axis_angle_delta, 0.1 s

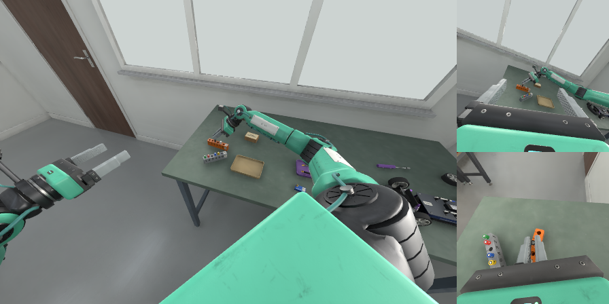R 712 -368 872, 41 58 -70, 82 -57 0, 9. L 522 41 1129, 44 -90 -7, -87 -44 22, 110. Camera 122 -48 1404, 59 -41 -70, -57 -82 0

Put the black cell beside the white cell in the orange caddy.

right position: 0.0 0.0 -0.4; rotation: 0.07 -0.99 -0.10 0.1; gripper: 0.0
left position: 0.0 0.0 0.0; rotation: -0.52 -0.85 0.09 0.1
